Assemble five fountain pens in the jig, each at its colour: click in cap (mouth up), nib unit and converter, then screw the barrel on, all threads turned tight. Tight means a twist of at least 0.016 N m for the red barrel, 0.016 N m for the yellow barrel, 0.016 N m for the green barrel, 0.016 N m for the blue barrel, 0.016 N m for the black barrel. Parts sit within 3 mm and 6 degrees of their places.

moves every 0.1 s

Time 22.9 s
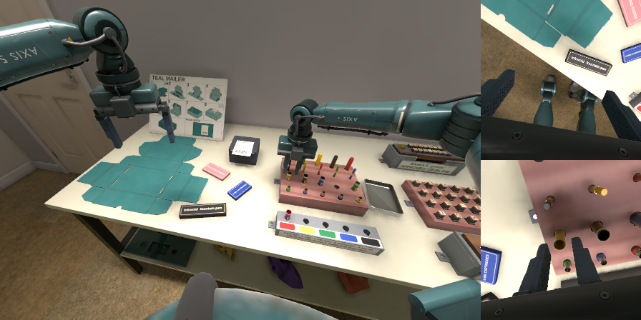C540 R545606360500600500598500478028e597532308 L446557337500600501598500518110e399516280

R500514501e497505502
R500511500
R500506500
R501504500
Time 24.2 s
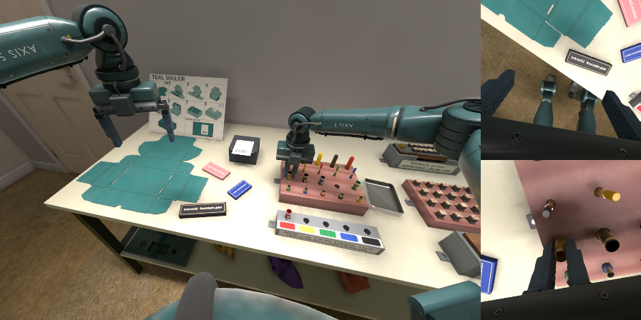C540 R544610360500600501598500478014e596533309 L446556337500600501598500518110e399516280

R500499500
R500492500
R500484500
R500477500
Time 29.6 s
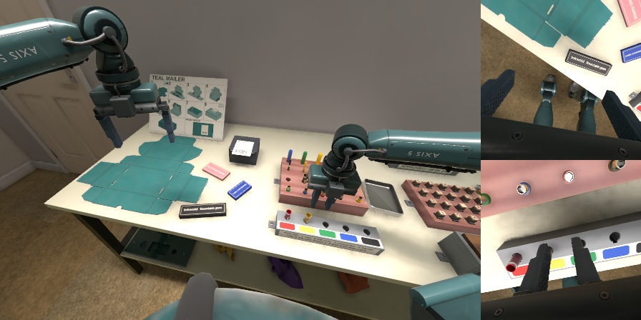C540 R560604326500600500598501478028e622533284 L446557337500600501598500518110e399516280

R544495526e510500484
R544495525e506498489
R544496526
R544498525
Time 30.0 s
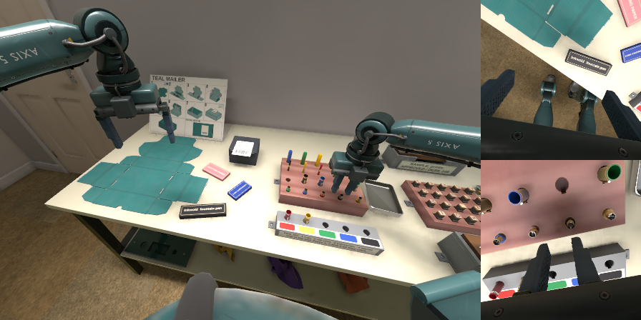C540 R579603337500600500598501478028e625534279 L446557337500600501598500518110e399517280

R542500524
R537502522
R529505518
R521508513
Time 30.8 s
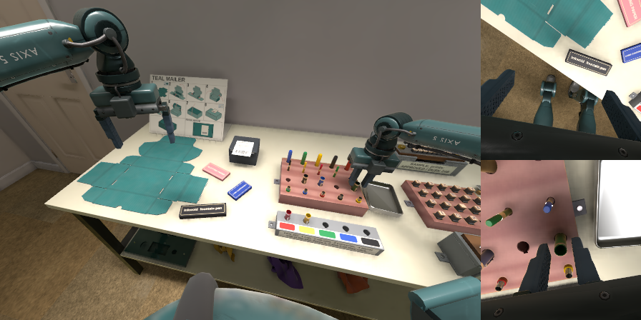C540 R598609348500600500598500478028e625536280 L446557337500600501598500518110e399516280

R500507500
R500504500
hold
hold
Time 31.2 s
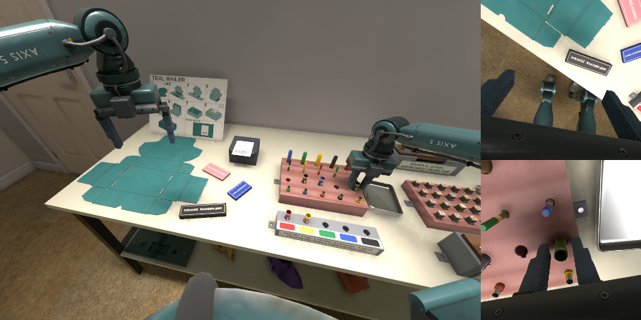C540 R598611348500600501598500478028e624536280 L446557337500600501598500518110e399516280

hold
R500500500500500500472
hold
hold
hold
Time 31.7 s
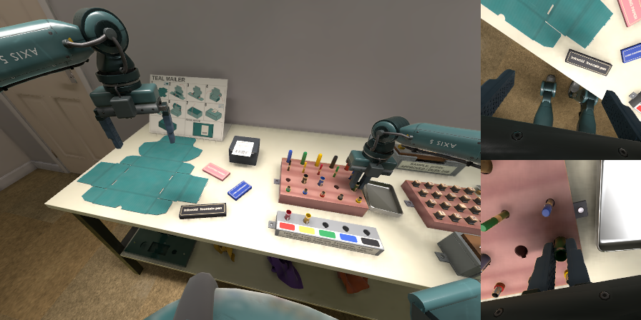C540 R598611348500600501598500478014e624536280 L446557337500600501598500518110e399516280

hold
hold
R500496500
R500488500
R500480500
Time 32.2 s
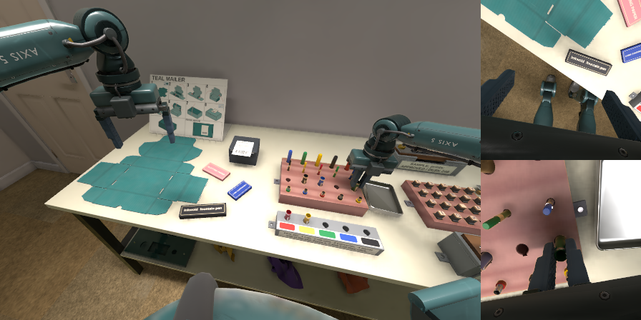C540 R598609348500600501598500478014e625536280 L446557337500600501598500518110e399516280

R500475500
R494476494
R483481484
R473486476
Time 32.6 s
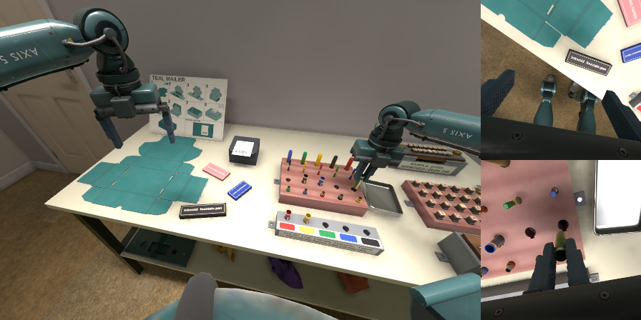C540 R595599345500600501598500478014e626534277 L446557337500600501598500518110e399516280

R468492471
R465496469
R464498467e502497495 Le500501500
R464502467
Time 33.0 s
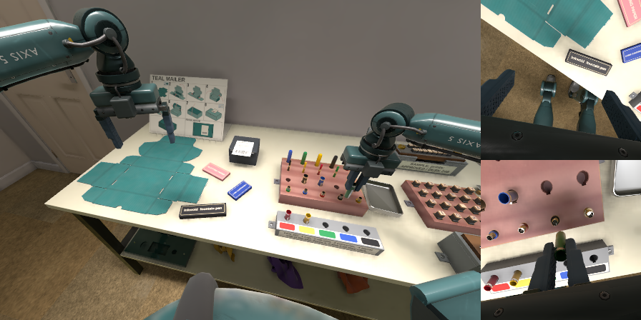C540 R580596332500600501598500478014e628534274 L446557337500600501598500518110e399517280

R464505468
R467510471
R472513475
R480516482
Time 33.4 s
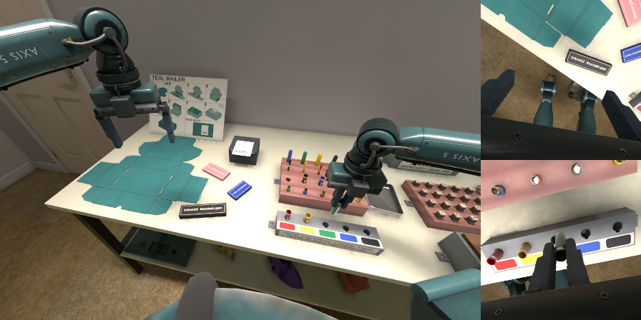C540 R567600320500600501598500478014e627534275 L446557337500600501598500518110e399517280

R489517489
R495513495
R498508499
R500503500500499500500
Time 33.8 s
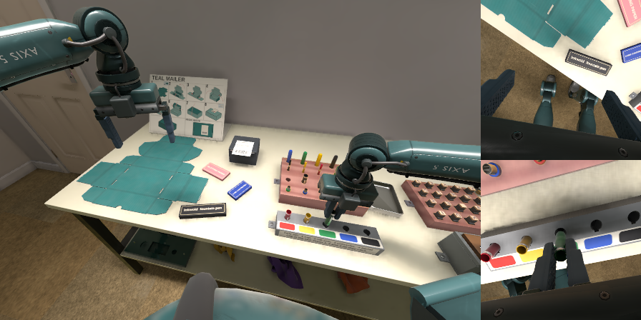C540 R563605316500600500598500478014e626535277 L446557337500600501598500518110e399516280

hold
R500500500
hold
hold
R500502501
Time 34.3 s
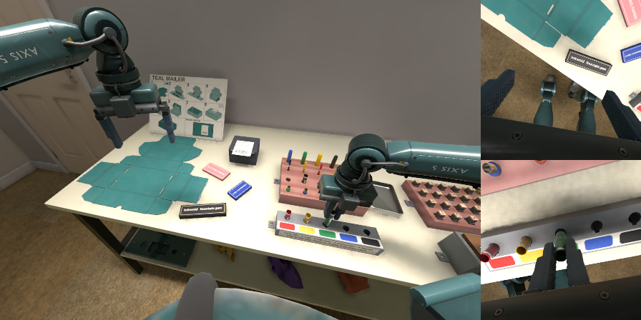C540 R563606316500600500598500479014e626535277 L446557337500600501598500518110e399517280

R500504501
R500507500
R500509500
R500512500
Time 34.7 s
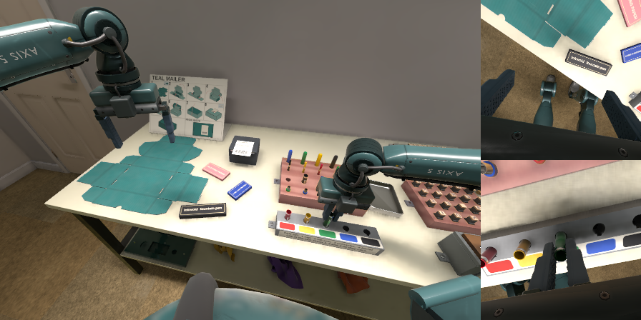C540 R563609317500600500598500479014e626536278 L446557337500600501598500518110e399517280

R500514500
R500514500
R500511500
R500510500
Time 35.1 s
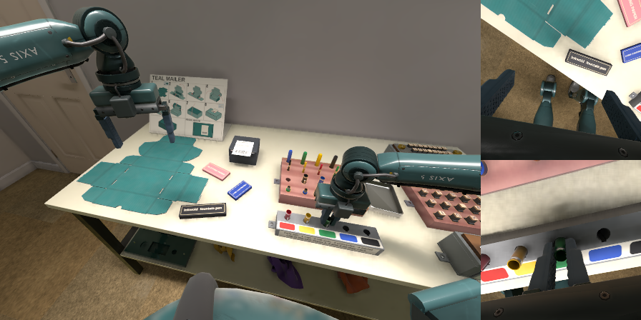C540 R563614317500600500598500479014e625537279 L446557337500600501598500518110e399517280

R501512501
R501514501
R501515501
hold
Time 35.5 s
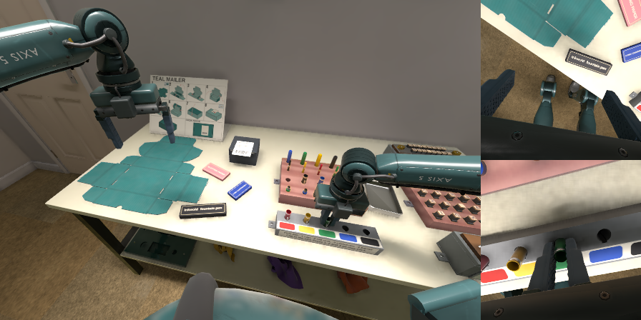C540 R563614317500600501598500479014e625537280 L446557337500600501598500518110e399517280

hold
hold
R501506500
R501500500
R500498500
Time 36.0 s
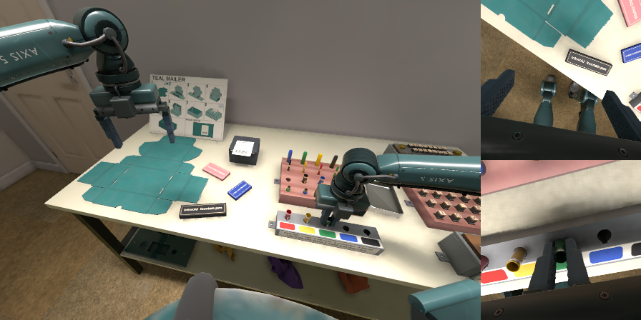C540 R563614317499600501598501479014e625537279 L446557337500600501598500518110e399517280

hold
hold
hold
R500498500499500500514
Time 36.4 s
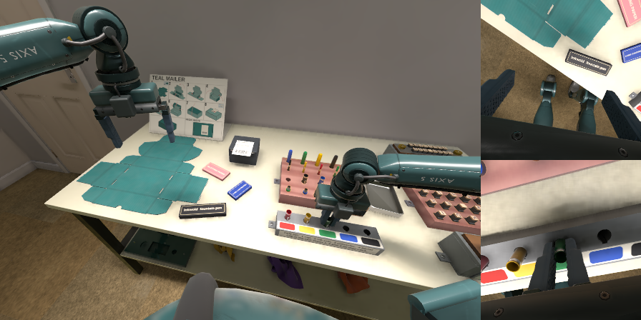C540 R563614316499600501598501479014e625537279 L446557337500600501598500518110e399516280

hold
hold
hold
R500498500e498496501
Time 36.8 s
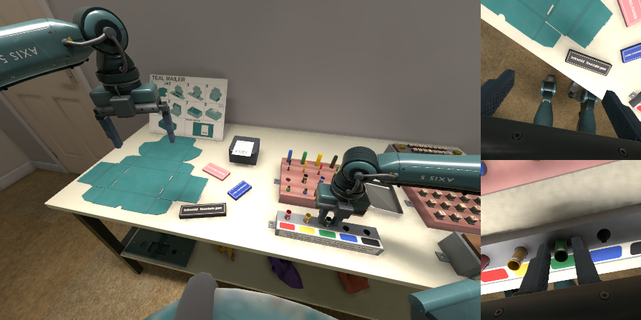C540 R563614317499600500598501479028e625537279 L446557337500600501598500518110e399516280

R500487500
R500476503
R504477518
R508483536
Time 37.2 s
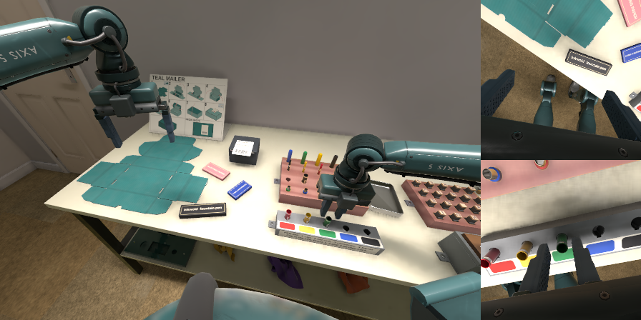C540 R564606320500600500598500479028e625534279 L446557337500600501598500518110e399516280

R510489548
R511492553
R511495552
R510498549e482493523
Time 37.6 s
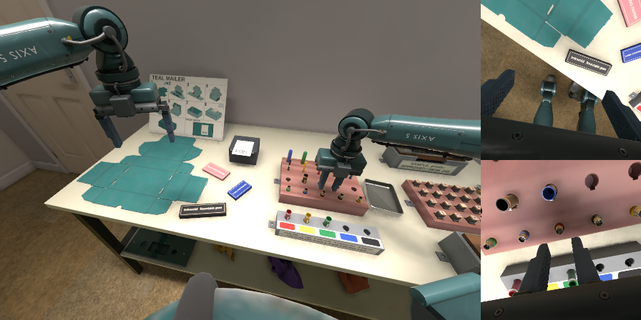C540 R568602341500600500598500479028e619532288 L446557337500600501598500518110e399516280

R508503539
R506508528
R504514514501501500500
R502516505
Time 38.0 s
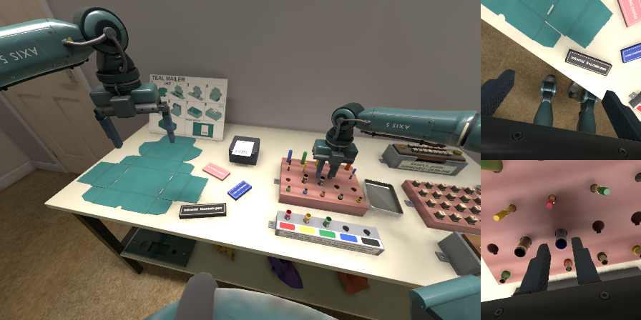C540 R571605354500600500598500478028e614532294 L446557337500600501598500518110e399517280

R500514500
R500511499
R500507500
R500504500
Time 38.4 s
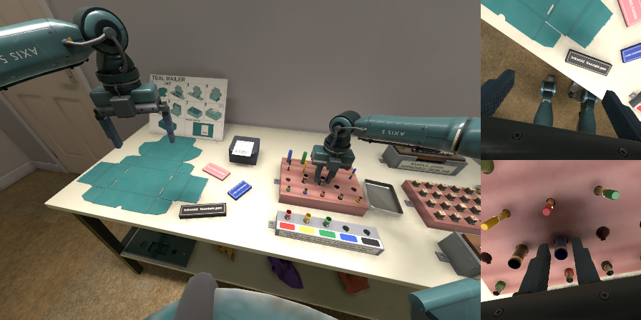C540 R571610354500600500598500478028e613534295 L446557337500600501598500518110e399517280

R500501500
hold
hold
R500500500500500500472
hold
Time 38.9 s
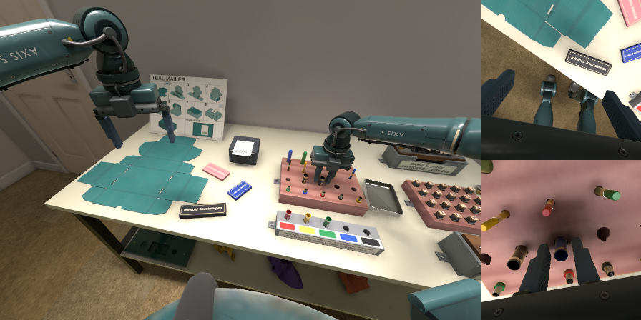C540 R571611354500600500598500478027e613534295 L446557337500600501598500518110e399517280

hold
hold
hold
hold
R500496500
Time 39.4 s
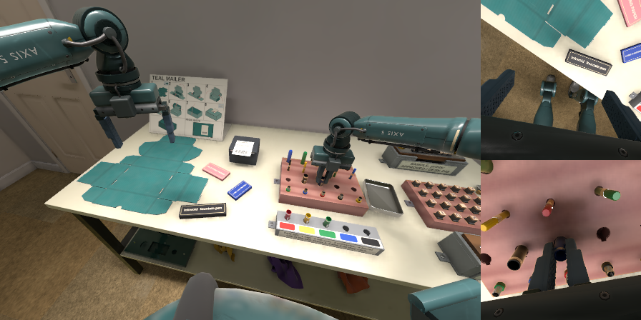C540 R571611354500600500598500478014e613534295 L446557337500600501598500518110e399517280

R500488500
R500480500
R500476500
R501475492
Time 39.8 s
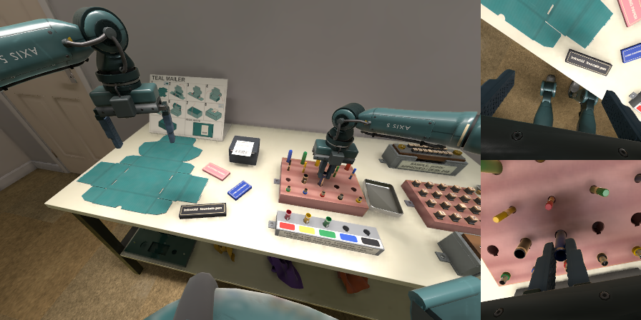C540 R571603354500600501598500478014e614532294 L446557337500600501598500518110e399517280

R502477479
R505484465
R507494455
R507503450
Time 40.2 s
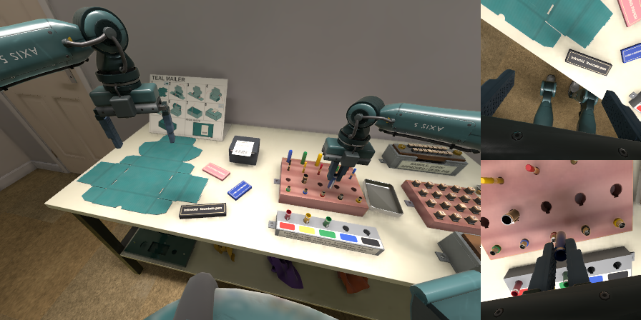C540 R573596341500600501598500478014e622532284 L446557337500600501598500518110e399517280

R507508449
R507511452
R506513458
R504514467
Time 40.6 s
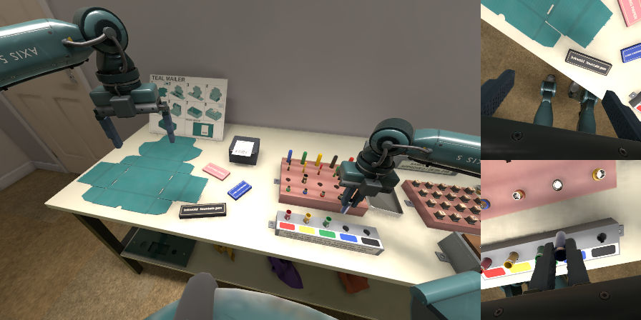C540 R576601320500600501598501478014e630537268 L446557337500600501598500518110e399517280

R503514478
R502511487499500500500
R501507495
R500503499
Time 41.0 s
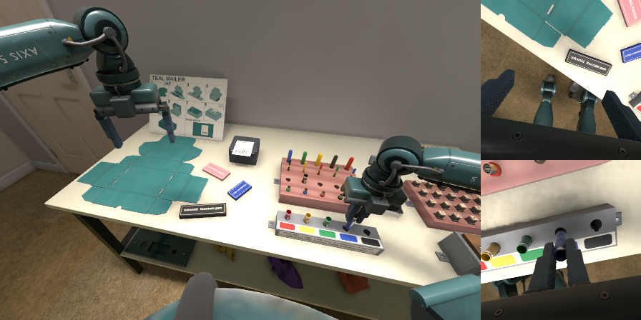C540 R577605314499600500598501478014e632538263 L446557337500600501598500518110e399517280

hold
hold
hold
R500502501
R500505501
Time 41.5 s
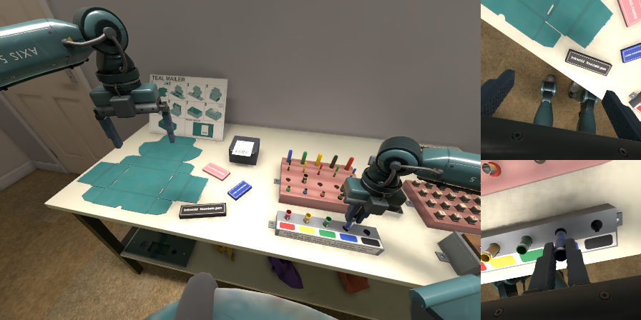C540 R577606314499600500598501478014e632538263 L446557337500600501598500518110e399517280

R501508501
R501510500
R500512500
R500514500
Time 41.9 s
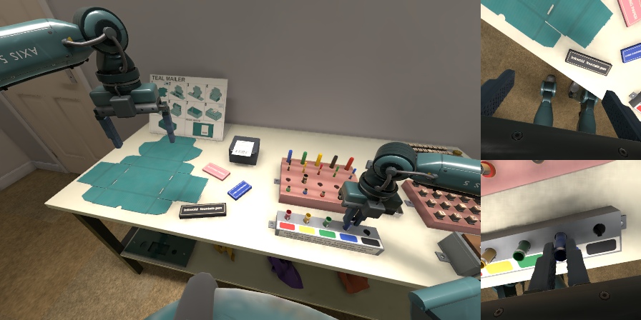C540 R577610314499600500598501478014e631539264 L446557337500600501598500518110e399516280

R500513500
R500511500
R500511500
R501511500
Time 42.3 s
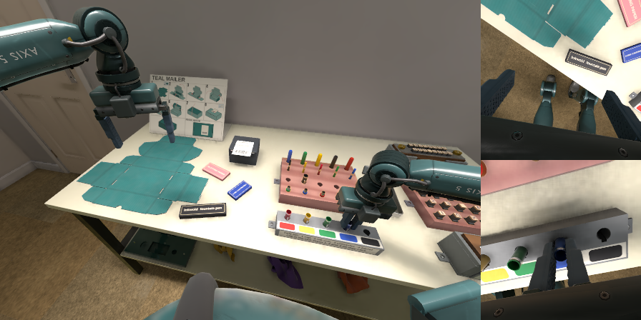C540 R577614314499600500598501478014e631539266 L446557337500600501598500518110e399517280

R501513501
R501514501
R501515500
R501514500
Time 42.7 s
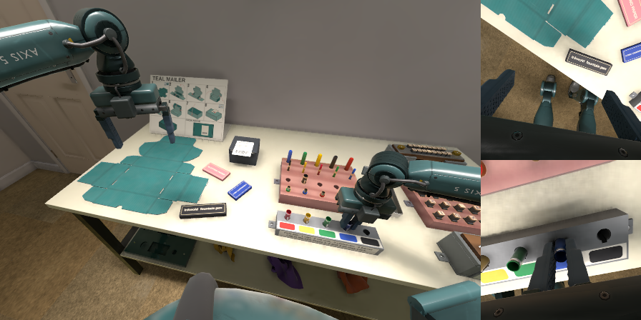C540 R577614315499600501598501478014e631539266 L446557337500600501598500518110e399517280

hold
hold
R501506500
R501500500
R501498500
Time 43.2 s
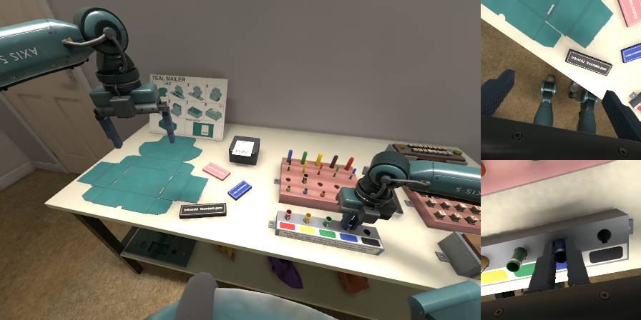C540 R577614314499600501598501478014e631539265 L446557337500600501598500518110e399517280

hold
hold
hold
R500498500499500500514
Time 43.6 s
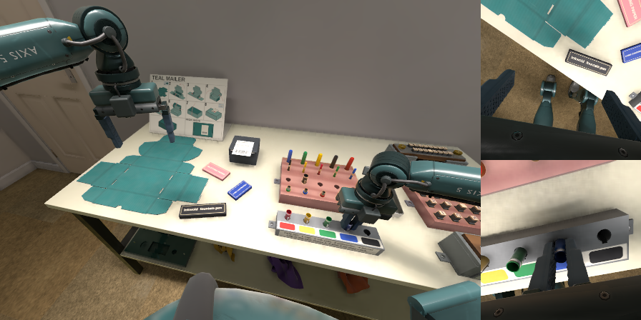C540 R577614314499600501598501478014e631539265 L446557337500600501598500518110e399516280

hold
R500499500
hold
R500498500
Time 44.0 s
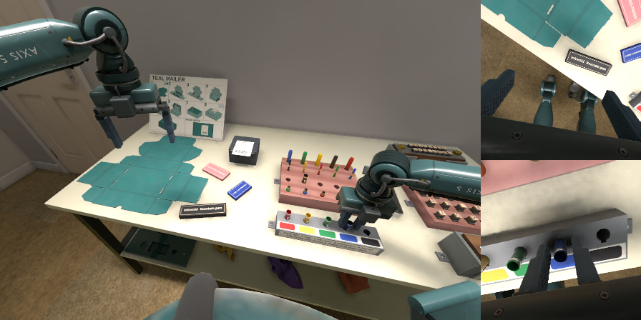C540 R577614314499600500598501478028e631539265 L446557337500600501598500518110e399516280

R500487500
R499476503
R492478516e495492514
R485485531e488487533 Le500498500
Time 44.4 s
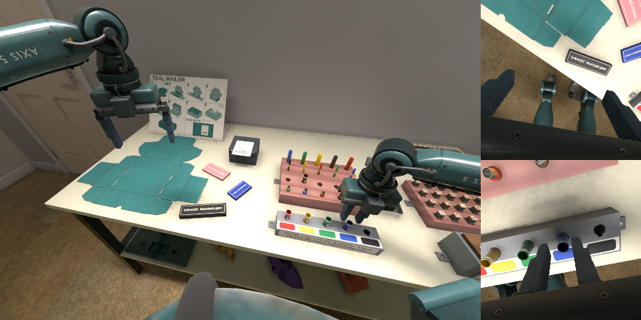C540 R575607317499600500598501478028e630538267 L446557337500600501598500518110e399517280

R481490543e481485543
R480492548501500500500e476488545
R478494548e473489543
R478496547e470491541
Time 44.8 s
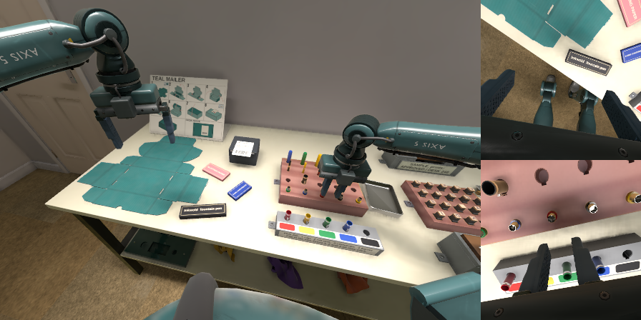C540 R567603336499600500598501478028e621532285 L446557337500600501598500518110e399516280

R480498546e470494536
R481500542
R485504533
R490509523
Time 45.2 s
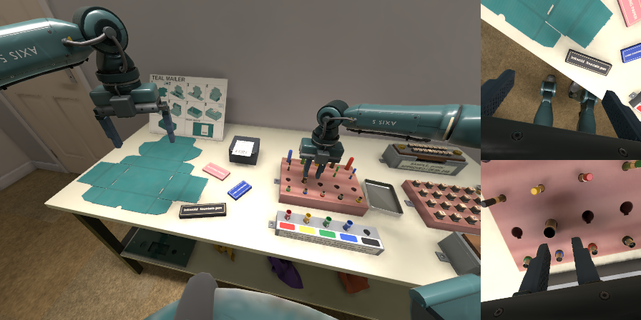C540 R559603353500600500598500478028e609530299 L446557337500600501598500518110e399516280

R495513513
R499515504
R501514500
R501511500
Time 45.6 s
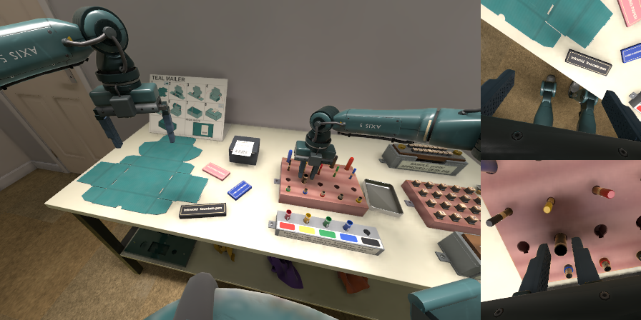C540 R558609357499600500598501478028e606533302 L446557337500600501598500518110e399516280

R500507500
hold
hold
R500501500
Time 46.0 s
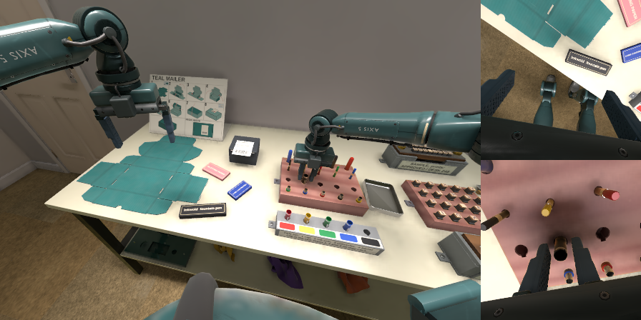C540 R558610357499600501598501478028e606534302 L446557337500600501598500518110e399516280

hold
R500500500
R500500500500500499472
hold
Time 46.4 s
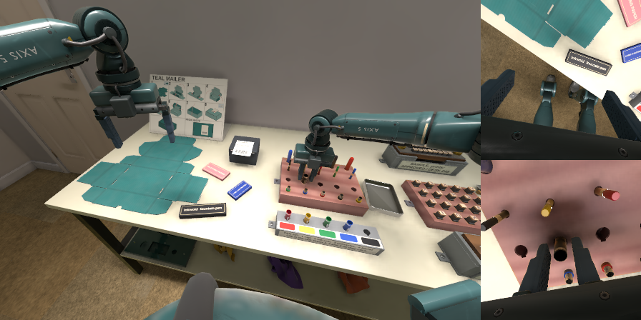C540 R558611357500600501598500478024e605534302 L446557337500600501598500518110e399516280

R500500500
hold
R500498500
R500492500
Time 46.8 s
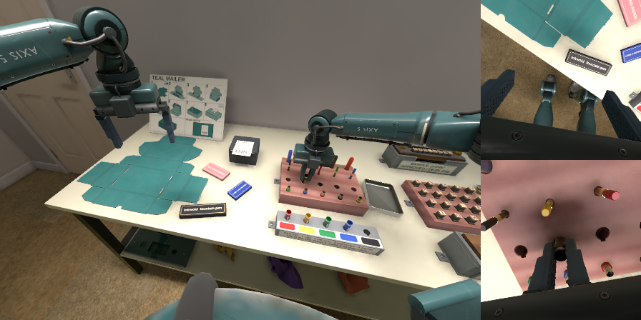C540 R558610357500600501598500478014e605533302 L446557337500600501598500518110e399516280

R500485500
R500478500
R501474498
R509476486
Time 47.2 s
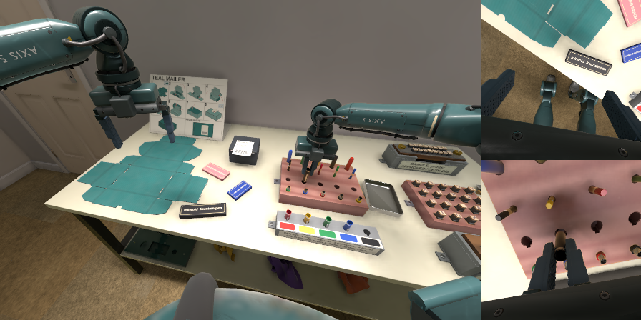C540 R558602356500600501598500478014e607531301 L446557337500600501598500518110e399516280

R519481473500500501500e526493475
R528488462e533497465
R531495456
R532500454
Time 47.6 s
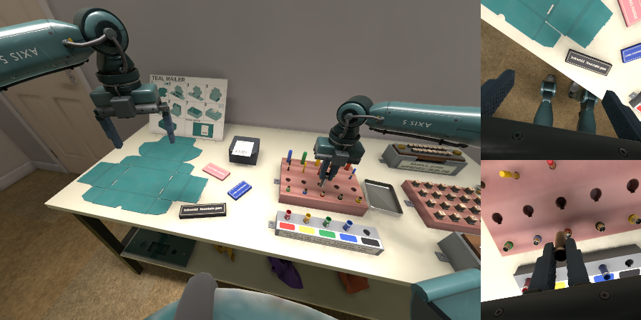C540 R568596342499600501598501478014e620530287 L446557337500600501598500518110e399516280

R532502455
R532505455
R532507455
R529511459
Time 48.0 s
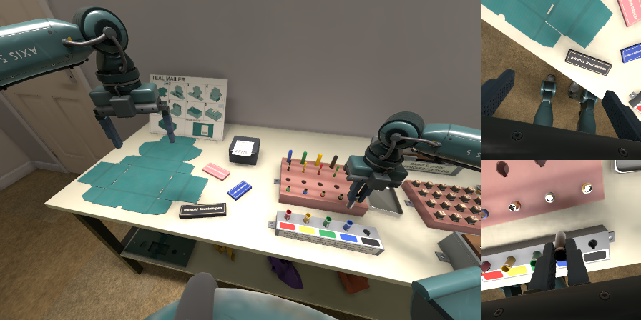C540 R582598322499600501598501478014e631537264 L446557337500600501598500518110e399516280

R525514465
R517516476
R510515486
R505511494499500500500
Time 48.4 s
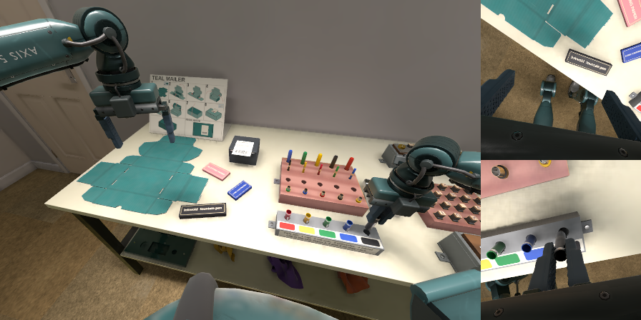C540 R589604312499600501598501479014e634542250 L446557337500600501598500518110e399516280

R502506498
hold
hold
hold
R500502501
